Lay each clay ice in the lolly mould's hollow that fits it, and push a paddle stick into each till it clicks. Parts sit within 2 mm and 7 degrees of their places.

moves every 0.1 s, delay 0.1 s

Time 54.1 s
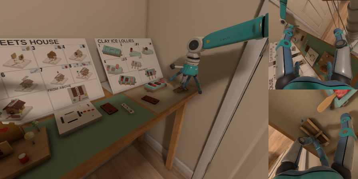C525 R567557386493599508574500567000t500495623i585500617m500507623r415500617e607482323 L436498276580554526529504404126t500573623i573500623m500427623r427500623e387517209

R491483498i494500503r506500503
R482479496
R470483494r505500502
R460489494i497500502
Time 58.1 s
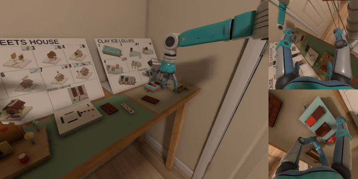C525 R539553387492599509575500567000t500495622i581500620m500507623r421500620e592485330 L436498276580554526529503404126t500573623i573500623m500427623r427500623e387517209

Rt500490502i509500493m500508501r489500492
Rt500493502i508500493r493500494
Rt500498501i506500495m500503501r495500496
Rt500501500r497500498
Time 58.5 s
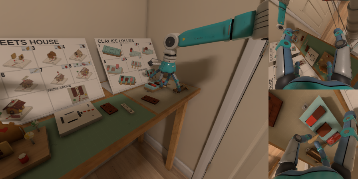C525 R539554386492599509575500567015t500485624i593500611m500514623r407500610e593485330 L436498276580554526529504404126t500573623i573500623m500427623r427500623e387517209

hold
Rr499500500
hold
hold
R501494499
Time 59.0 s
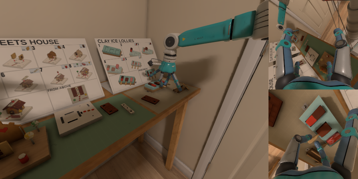C525 R539554386492599509575500567014t500486624i596500608m500514623r404500609e593485330 L436498276580554526529504404126t500573623i573500623m500427623r427500623e387517209

R502489499t500498500m500502500r499500499
R512487500504500503500
R525489501508500507500
R539493500512500511500
